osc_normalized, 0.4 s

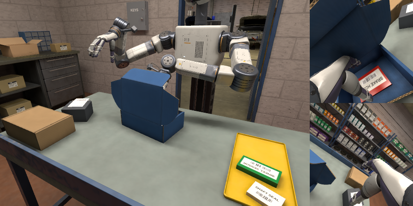R 595 -265 313, 38 3 -93, 92 9 38, 96, tips 15 -12 123, 21 105 124, 4 106 126, -12 107 122, -28 105 102. L 565 -11 94, 0 -4 -100, -100 7 0, 96, tips 15 10 124, 21 -102 125, 4 -104 126, -13 -104 122, -27 -101 104. Base. Camera 1185 427 450, -76 -52 -40, -56 83 -1

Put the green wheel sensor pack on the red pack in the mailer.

[0.000, 0.000, 0.000, 0.000, 0.000, 0.000, -1.00, 0.000, 0.000, 0.000, 0.000, 0.000, 0.000, 0.000, 0.000, 0.000, 0.000, 0.000, 0.000, 0.000, 0.000, 0.000, 0.007, 0.494, 0.151, 0.010, -0.002, -0.014, -1.00, 0.000, 0.000, 0.000, 0.000, 0.000, 0.000, 0.000, 0.000, 0.000, 0.000, 0.000, 0.000, 0.000, 0.000, 0.000, 0.000, 0.000, 0.000]
